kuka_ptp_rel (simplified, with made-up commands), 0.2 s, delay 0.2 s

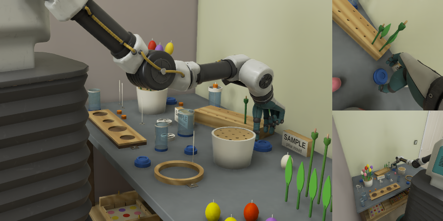R joints 41 7 50 19 -56 -24, 644 -272 51, 0 0 -100, 97 25 0, 71, tips 15 4 125, 24 90 125, 6 90 125, -10 40 67, -21 39 60. Torso joints 443. Base. Camera -463 -1122 523, 62 73 -29, 76 -65 1

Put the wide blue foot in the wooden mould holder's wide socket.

PTP_REL {A1 1.49, A2 -0.14, A3 -5.80, A4 0.96, A5 4.04, A6 -1.94}
GRIP(71.3)
